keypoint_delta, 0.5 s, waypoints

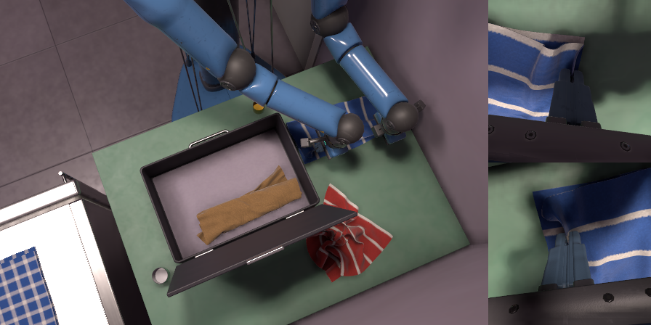R 231 1315 351, -15 99 5, -38 -11 92, 3. L 414 1315 400, 6 99 14, 39 10 -92, 2. Base. Camera 1339, 0 97 22, 100 0 0

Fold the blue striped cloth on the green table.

R502503495512500472496500507 L503503494512502471497501508 B500500500
